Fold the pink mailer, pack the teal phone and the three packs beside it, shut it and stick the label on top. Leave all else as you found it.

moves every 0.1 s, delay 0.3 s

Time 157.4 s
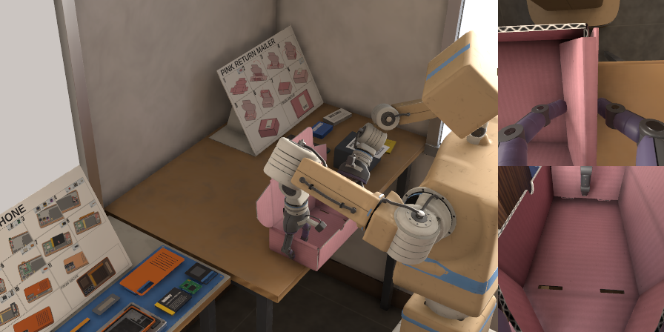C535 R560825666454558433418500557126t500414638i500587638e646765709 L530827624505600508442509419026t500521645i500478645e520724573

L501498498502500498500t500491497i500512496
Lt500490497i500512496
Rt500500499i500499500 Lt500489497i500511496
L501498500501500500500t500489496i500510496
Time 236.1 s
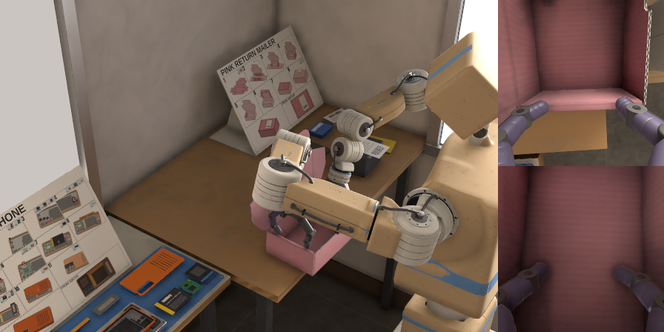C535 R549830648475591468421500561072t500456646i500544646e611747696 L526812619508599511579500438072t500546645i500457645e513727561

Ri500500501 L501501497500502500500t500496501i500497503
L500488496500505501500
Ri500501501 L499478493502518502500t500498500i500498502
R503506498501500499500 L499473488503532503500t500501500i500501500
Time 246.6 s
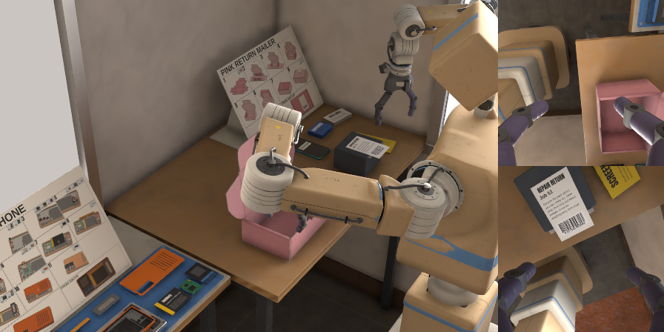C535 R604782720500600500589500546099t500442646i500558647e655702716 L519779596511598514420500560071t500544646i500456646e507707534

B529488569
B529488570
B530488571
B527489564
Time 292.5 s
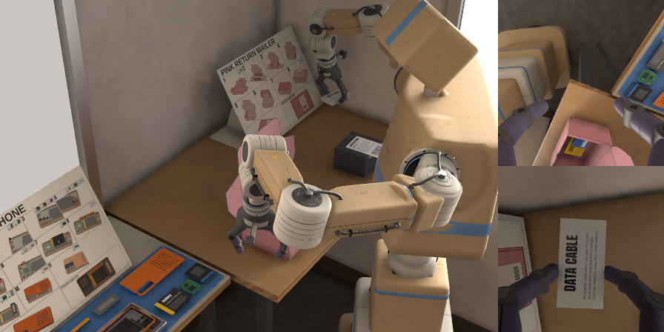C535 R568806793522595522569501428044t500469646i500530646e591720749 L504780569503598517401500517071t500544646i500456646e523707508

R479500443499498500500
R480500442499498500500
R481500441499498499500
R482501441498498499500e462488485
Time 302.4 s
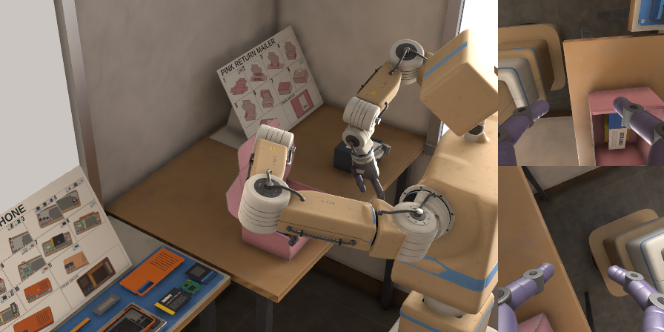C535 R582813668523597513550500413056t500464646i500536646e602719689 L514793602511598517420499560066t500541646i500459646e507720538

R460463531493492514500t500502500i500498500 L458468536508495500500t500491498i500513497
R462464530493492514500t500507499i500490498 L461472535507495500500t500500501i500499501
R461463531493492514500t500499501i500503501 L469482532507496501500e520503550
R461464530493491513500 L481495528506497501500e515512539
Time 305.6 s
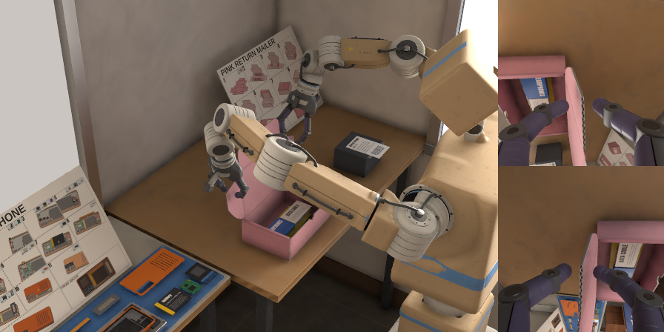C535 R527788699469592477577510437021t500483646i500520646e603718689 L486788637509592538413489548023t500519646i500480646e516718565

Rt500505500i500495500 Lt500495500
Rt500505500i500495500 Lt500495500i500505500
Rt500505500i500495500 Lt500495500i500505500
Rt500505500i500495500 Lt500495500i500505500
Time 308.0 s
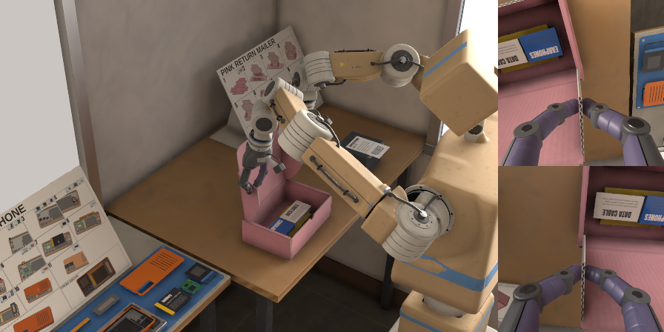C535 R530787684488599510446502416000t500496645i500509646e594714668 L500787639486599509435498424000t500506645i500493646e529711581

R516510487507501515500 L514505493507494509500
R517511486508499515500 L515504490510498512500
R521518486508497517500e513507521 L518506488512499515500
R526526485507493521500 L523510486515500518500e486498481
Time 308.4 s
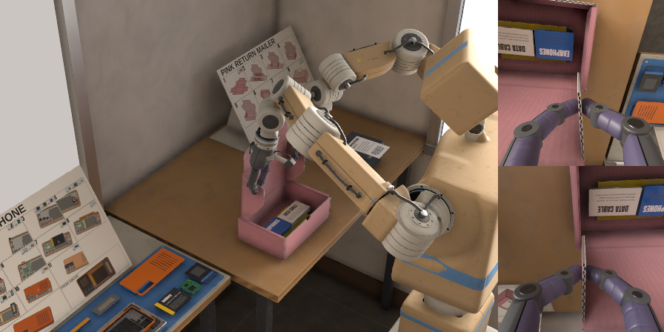C535 R534789680473594520435498424000t500496645i500509646e600711681 L503789640483598507454498411000t500506645i500493646e534712585

R528534485506488524500 L525516484518504519500e490501487
R524541486505485524500 L524522482519509516500e491510493
R517538490505487518500 L520526483517511512500
R512530493505491512500 L515527486515511510500
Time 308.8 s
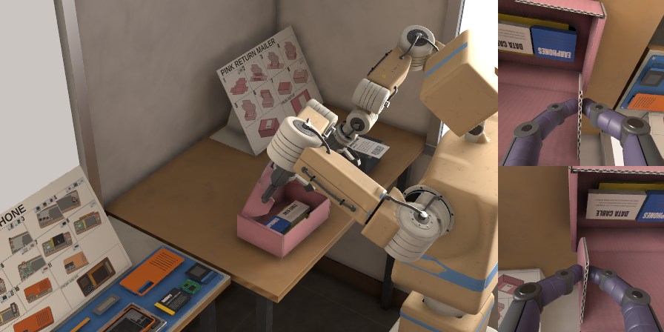C535 R542796675444578528443489418000t500496645i500509646e607713692 L511793635458587527454505412000t500506645i500492646e523710572

R509522496505495509500 L512526489513511510500
R506511499e508509507 L509523492510509511500
Re504502503 L507519494508506510500t500482490i500527484
R503501498500499499500t500515492 L505509497504503505500
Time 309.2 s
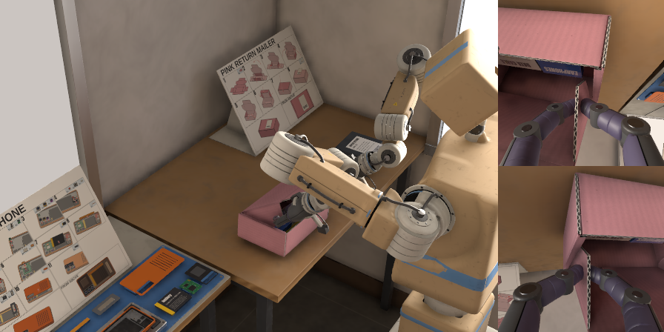C535 R548810672422559523461483410000t500496645i500510646e612731701 L518805629450568554439516423000t500506645i500492646e519718571

Ri500472484
R501499498
hold
hold
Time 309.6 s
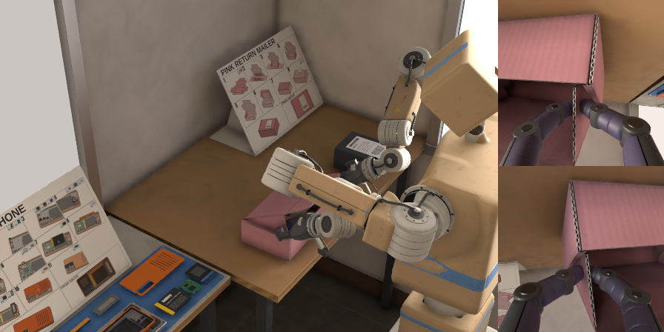C535 R549812672421556523462484409000t500497645i500510646e614734703 L520811627448557564431516429000t500505645i500492646e520731576

Rt500511495i500479490 L503500500500500501500t500488494i500520490
Rt500503499i500494498 Lt500496499i500506498
Rt500499500i500501500 Lt500501500i500499500
Rt500497500i500503500 L502499499t500503500i500497500
Rt500494499i500505499 Lt500506499i500495499
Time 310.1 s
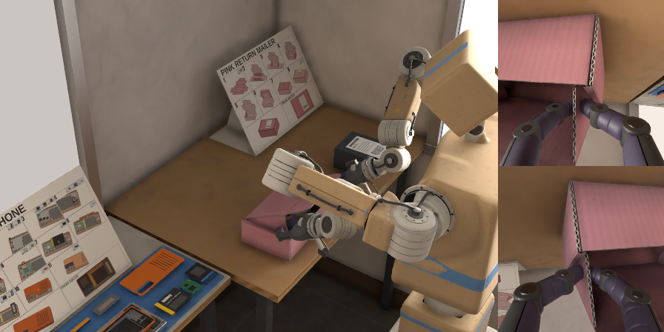C535 R549812672421557523462484409000t500496645i500510647e614734703 L520812627448557564431516429000t500506645i500492646e520732576

Rt500478500i500519499 Lt500512500i500490500
Rt500473500i500519500 Lt500512500i500492500
Rt500481501i500514500 Lt500511500i500495500
Lt500508501
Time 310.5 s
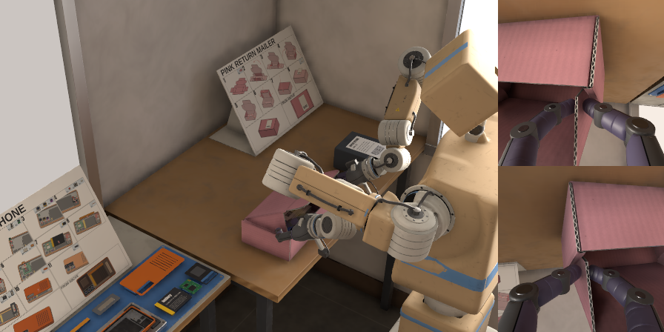C535 R549812672421557523462484409006t500491645i500514646e614734703 L520812627448557564431516429006t500511645i500488646e520732576

Lt500500501
Rt500501500 Lt500497500
Lt500496500
hold
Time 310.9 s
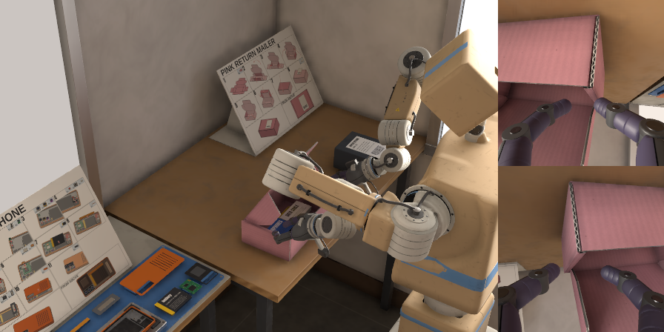C535 R549812672421557523462484409044t500469646i500530646e614734703 L520812627448557564431515429024t500523646i500482646e520732576

hold
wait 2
Le496502496
L503499499e487517483
Re499501500 Le481534471
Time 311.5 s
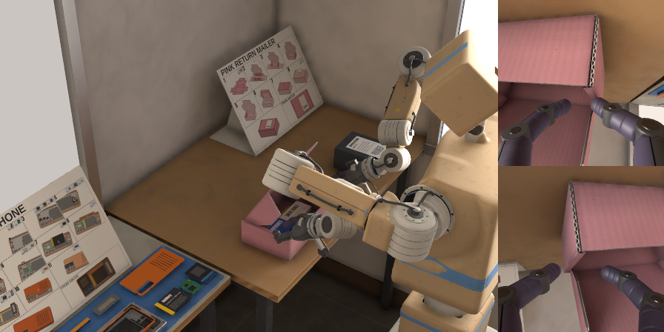C535 R549812672421557523462484409044t500470646i500530646e614734703 L520812627448557563431515429020t500519646i500482646e520732576

Le482542466
Re501501501 Le488542467
Lt500499500e493540468
Le497536470
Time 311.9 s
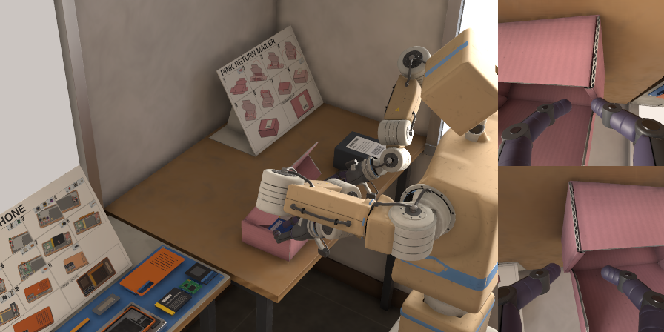C535 R549812672421557523462484409044t500470646i500530646e614733703 L520812628448557563431515429020t500519646i500482646e516740570

Le499530471
Le500522473
Le499514477
L504496499e499508480
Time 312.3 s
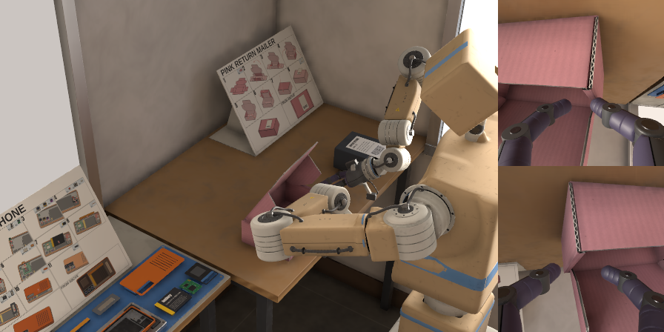C535 R549812672421557523462484409044t500470646i500530646e614733703 L520813627447557563431515429020t500518646i500482646e513758556

Lt500501501e498503483
Le497500485
Le497498487
Le497497489
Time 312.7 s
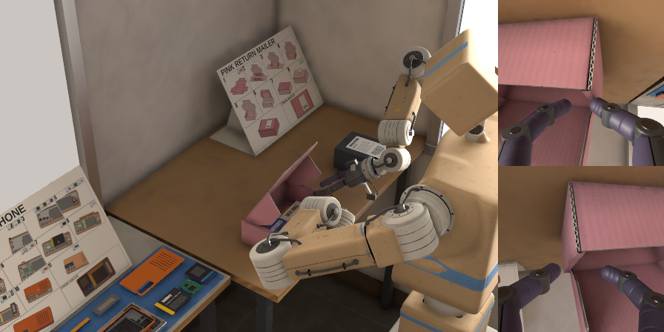C535 R549812672421557523462484409044t500470646i500530646e614734703 L520813627447557563432515429019t500518646i500482646e513767544

hold
Le498497493
hold
R501499498500499500500 L501497499501501500500t500499499
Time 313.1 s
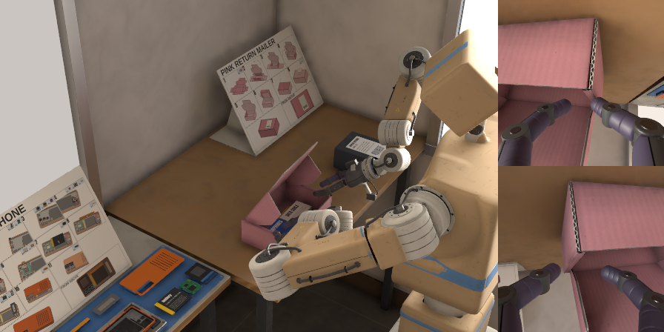C535 R549812672421557523462484409044t500470646i500530646e614734703 L520812627447557563431515429020t500519647i500482646e513768538

R504498496498496501500 L504495498503504498500e493485494
R507497496496494502500e507483504 L506495495504506496500e490477490
R508493497495493502500e519499514 L507495492504507496500e491476489
R509492498494491503500e530511521 L506495491505508496500e494482482
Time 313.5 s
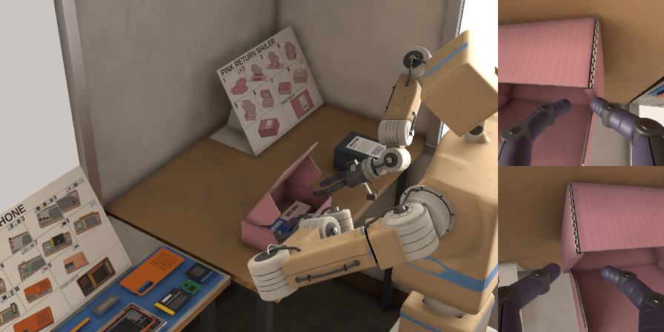C535 R549812671421557521464483408044t500470646i500530646e614733703 L521812627449557564430516430020t500519646i500482646e512767536

R516489510493489504500e555515532 L497491478506510495500e497481456
R524483523493486505500e581510536 L485486463506512496500e503473431
R523474522503482506500e581501525 L475484463501518506500
R516469515517479506500e564496513 L468487472496525519500
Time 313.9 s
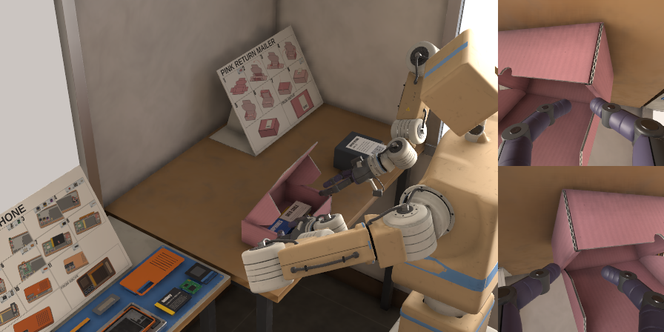C535 R553810670417556507475475406044t500470646i500530646e621731708 L523810623461555573424525440019t500518646i500482646e509758531

R508468504525476507500e547498505 L465490481493530527500
R502468493527475507500e531502501 L468491489492532530500
R500468488529474507500e522502500 L471492492491532531500
R501468488529474507500e516497500 L472492493491532532500
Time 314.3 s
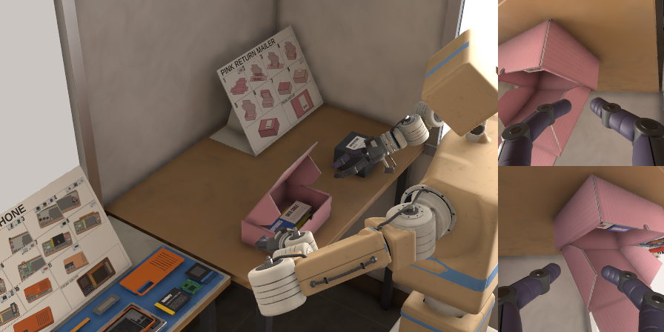C535 R561798678414550490504487401044t500470646i500530646e653733719 L511804610476551582406510467019t500518646i500482646e512745503

R501467488529474508500e508487499 L475492498491533532500
R500467488528474508500e500480498 L478494506491533531500
R500471488526476506500 L481498515491532531500
R500472489523479506500 L484499523491533532500
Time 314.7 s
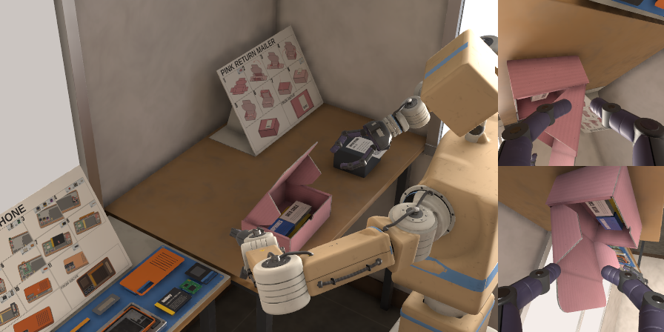C535 R561784673415547477541531414044t500470646i500530646e665733719 L498800606492555583409462516019t500518646i500482646e514738498

R501479492517484505500 L486501526492532532500
R502485495512489503500 L486500527492533533500
R501491497507494501500 L488500526491532532500
L491501526491531532500e498488549
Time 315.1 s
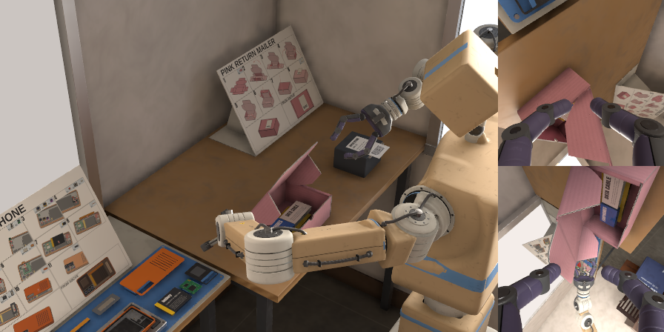C535 R561772668420550467560563450044t500470646i500530646e665724718 L489801614504565576455434559019t500518646i500482646e509732510

L498501528492532532500e501492546
L505502531492531531500e504495547
L512504544494524524500e508501554
L519507557496515515500
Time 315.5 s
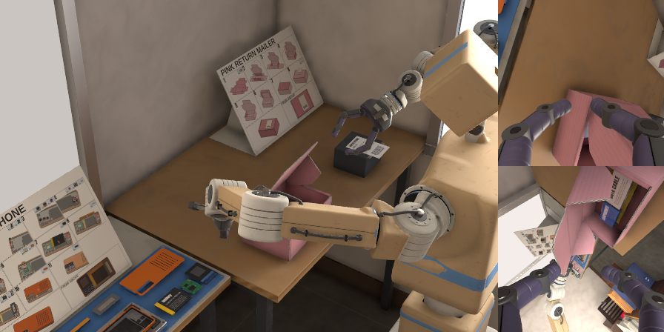C535 R561770667422552465562568461044t500470646i500530646e664721718 L484802625505577564522437574019t500518646i500482646e506725531

L524512554498506507500
L528516545
L528518533
L527519526
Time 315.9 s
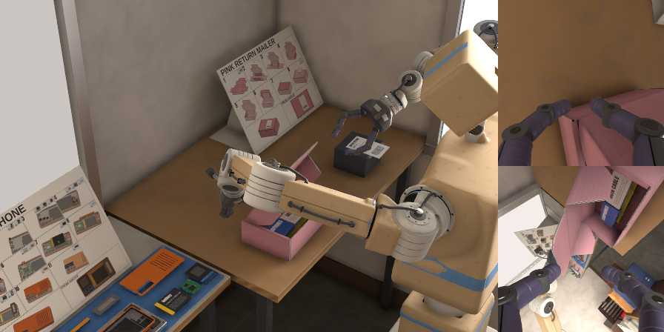C535 R561770667422552465562567460044t500470646i500530646e664721718 L490805646500583556562456565019t500518646i500482646e510725554

L522515518
L518511513
L510506507
hold
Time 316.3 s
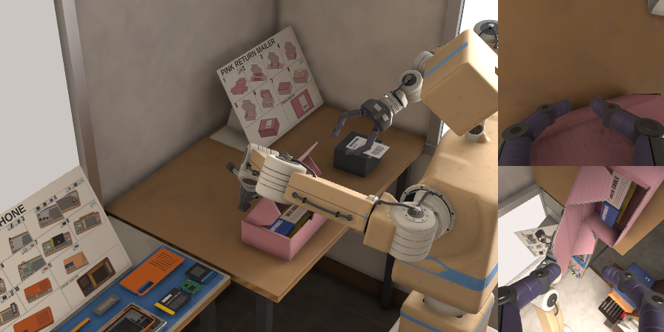C535 R561770667422551465562567460044t500470646i500530646e664721718 L502814661499583556562456565019t500518646i500482646e516731570

hold
hold
hold
hold
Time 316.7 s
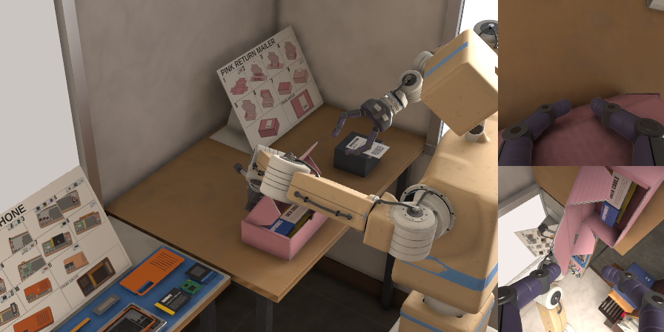C535 R561770667422551465562567460044t500470646i500530646e664721718 L505816664499582557562456565019t500518646i500482646e518734574

R500499498 L499498498
R500498497 L498497498
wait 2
R499499499t500501500i500499500
R489498500t500505500i500495500
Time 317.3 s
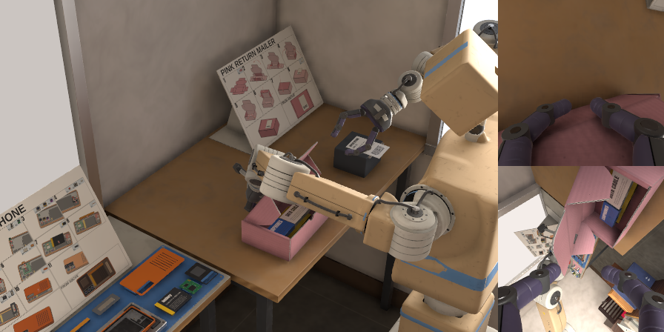C535 R561770667422551465562567460044t500470646i500530646e663721718 L504816664499582557562456565019t500518646i500482646e518734574

R479497500
R473497500499500500500t500505500
R472498500t500505500i500496500
R473502498500501500500t500504500i500496500
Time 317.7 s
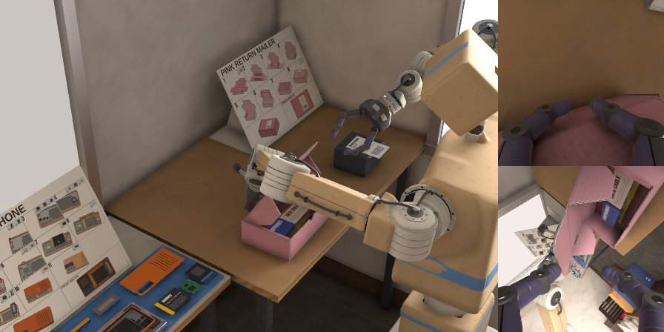C535 R559770667422551465562568460042t500471646i500529646e661720718 L504816664499582557562456565019t500518646i500482646e518734574

R476507494t500504500i500496500e470498495
R480508492t500504500i500496500
R486507493500500500500t500504500i500496500
R493504495t500504500i500496500 L502499499
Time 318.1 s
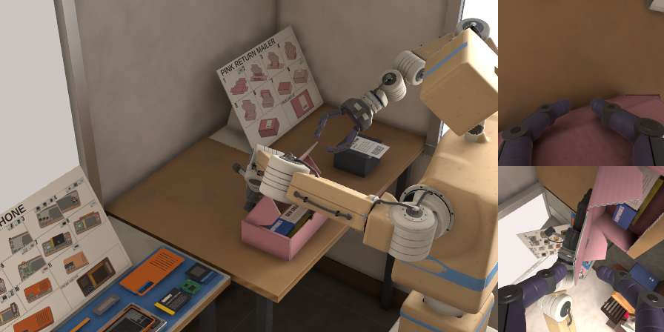C535 R547770667422551464563567460030t500477646i500524646e650719717 L504816664499582557562456565019t500518646i500482646e518734574

Rt500504500i500496500
Rt500504500i500496500
Rt500504500i500496500
Rt500504500i500496500 L500498498
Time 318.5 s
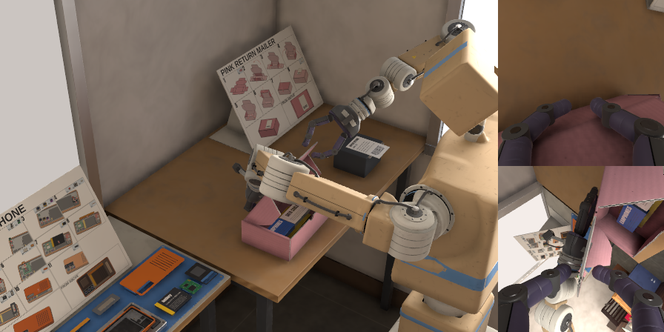C535 R540773665422552464563567460022t500481646i500520646e642719715 L504816664499582557562456565019t500518646i500482646e518734574

Rt500504500i500496500
Rt500504500i500496500
R501499498501500501500t500504500i500501500
R504502496505500507500t500504500
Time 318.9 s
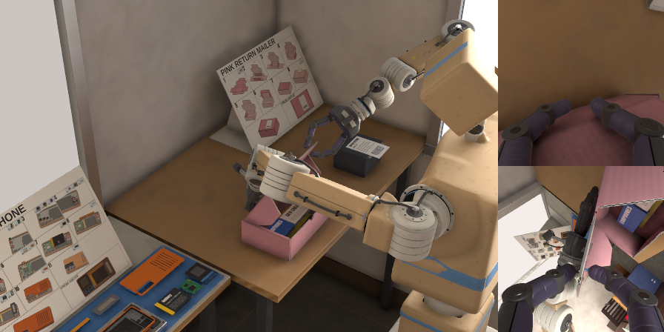C535 R540774665422552464563567460012t500487646i500515646e642719715 L505816664499582557562456565019t500518646i500482646e518734574

R507505494510500515500t500504500i500502500
R509507493512500519500t500502499i500496499
R510509492513500521500t500509495i500483494
R508511493514500522500t500517490i500471486
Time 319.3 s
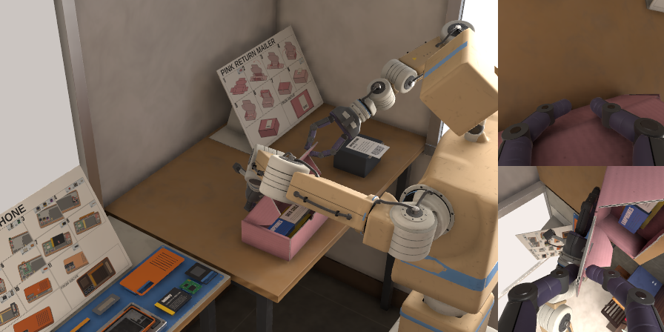C535 R540774665420549466560571462006t500491646i500513646e642721716 L504816664499582557562456565019t500518646i500482646e518734574

R506513496514500522500t500523485i500466478
R505514497514500522500i500469480e502553494
R503514498514501522500t500524485i500468479e498549490
R503514498514501523500i500468480e497547487 L501499498500501500500
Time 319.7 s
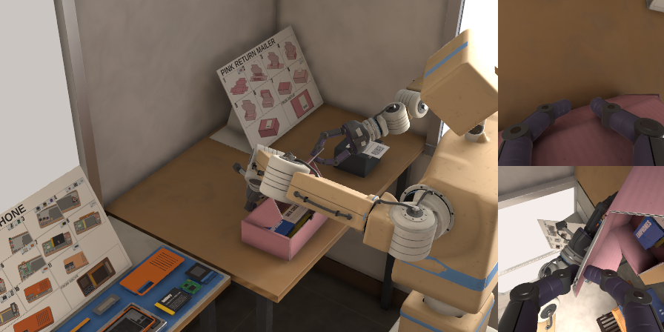C535 R543778662408529473535591478000t500493645i500509645e646738718 L504816664499582557562456565019t500518646i500482646e518734574

R503516498514501523500e495544484
R502525499512501519500 Lt500501501
R499532501510501515500 L502500499500500500500
R492531504511501516500 Lt500502501
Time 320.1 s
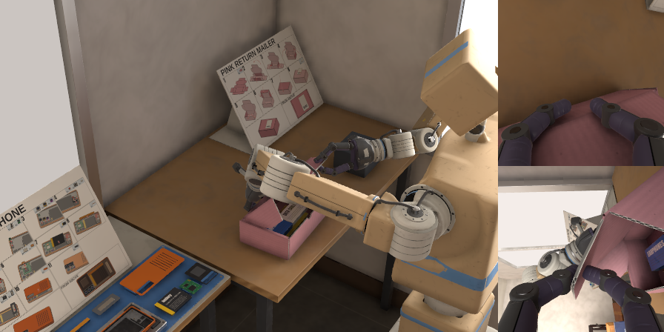C535 R545783661403504476504600497000t500493645i500508645e647758715 L504816664499582557562456565019t500518646i500482646e518734574

R486524508512501519500 L503500498
R486515507511501516500t500522488 Lt500503501
R490509505508501512500 Lt500504501
R495504502504501506500t500521488i500467478
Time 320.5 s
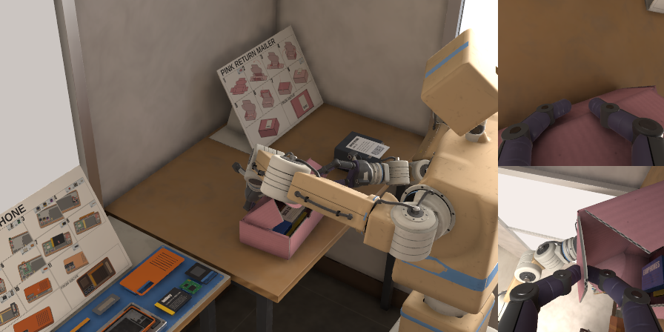C535 R545794662405482475478597514000t500495644i500508645e644774707 L504816664498582557562456565018t500517646i500482646e519734574

hold
hold
R499500500500500499500t500516491i500474484
Rt500506498i500490496 Lt500504500
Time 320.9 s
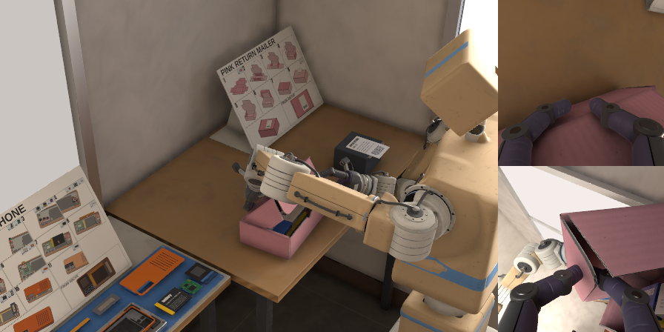C535 R541798664410467473460588525000t500495644i500509646e640783699 L504816664499582557562456565019t500517646i500482646e518734574

Rt500499500i500501500
Rt500497500i500503500 Lt500504501
Rt500495500i500505500
Rt500482500i500518499
Rt500470500i500528500
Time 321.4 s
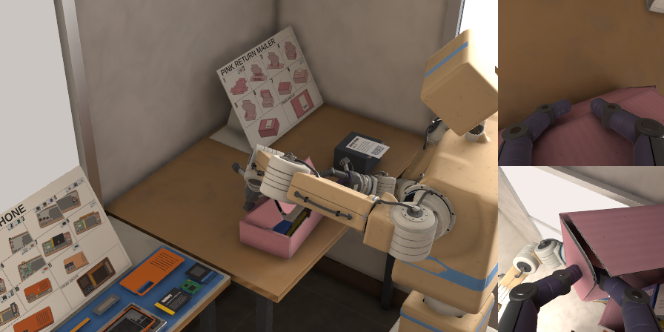C535 R541798664409467473461588526001t500493645i500510647e640783699 L504816664499582557562456565020t500518645i500482646e518734574

Rt500458498i500531500 Lt500504501
Rt500462496
Rt500472496i500513500 Lt500503501
Rt500493500i500509500
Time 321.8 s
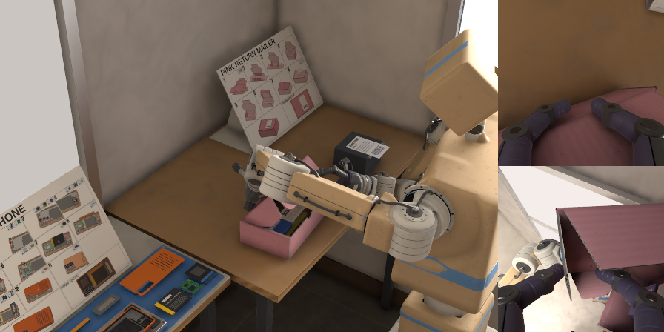C535 R541799664409468473461588525043t500469645i500529646e640783699 L504816664499582557562456565020t500519646i500482646e518734574

Rt500510503
R502499499499500499500t500516504i500506499 Lt500502501
R506494496495500493500t500512503i500501499
R512487493490500486500t500510501i500492499 Lt500501500
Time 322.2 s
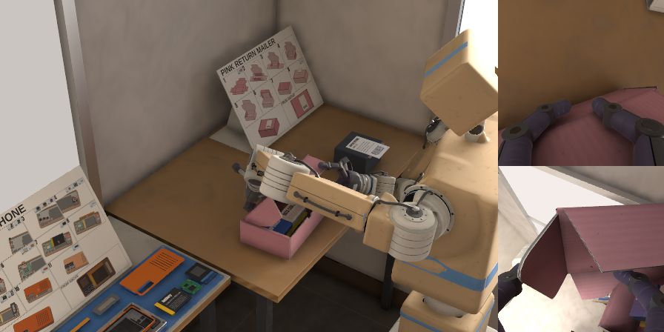C535 R541798664409468473461589525090t500438642i500544647e639783699 L504816664499582557562456565021t500520646i500482646e518734574

R516479492487500480500t500513500i500480498e515465529
R519476493486499478500t500519498i500470495 Lt500500501
R531480498488499482500t500497500i500506500 Lt500499500
R539486503491499487500i500515502
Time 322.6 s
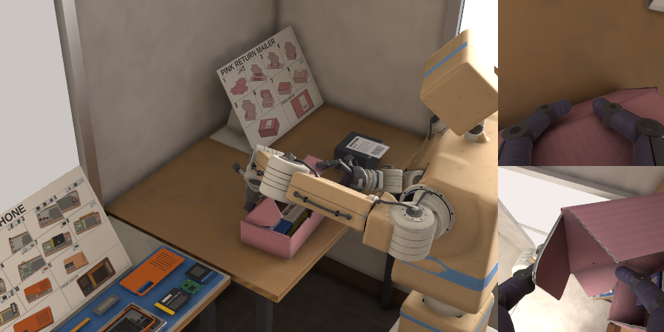C535 R544795663405480477476596516073t500454646i500543646e643778704 L504816664499582557562456565022t500520647i500482646e518734574

R526489505489498485500
R506489504485498480500
R492489501483498476500e497454511 Lt500499500
R485490500483498476500e487449509
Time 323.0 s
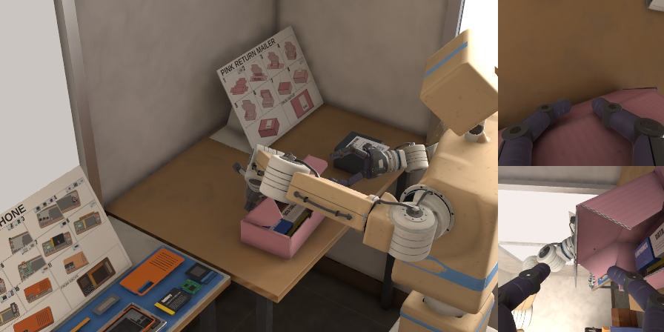C535 R557789663403502478502600498068t500456646i500540647e655764714 L505816664499582557562456565021t500520647i500482646e518734574

R484491501483498476500
R483491502482498475500 Lt500499499
R484491502483499475500
R484491502483499474500
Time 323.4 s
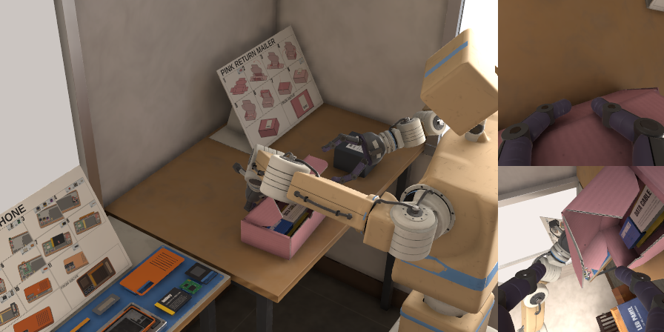C535 R553785664408528471535590474076t500453646i500545647e656745719 L504816664499582557562456565021t500519647i500482646e518734574

R483491502483499474500e472467491
R484492501483499475500
R484492501483499475500 Lt500499500
R483492501483499476500
